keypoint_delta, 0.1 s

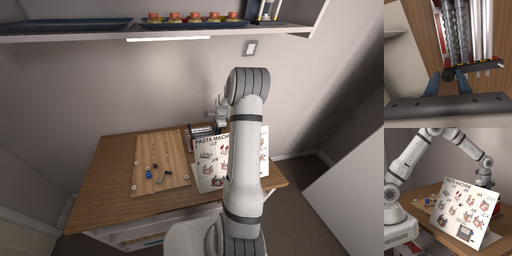R 164 608 637, 0 100 0, -11 0 99, 33. Base. Camera 1608, 0 67 74, 100 0 0

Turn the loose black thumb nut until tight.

R500499499526501510474501490 B500500500
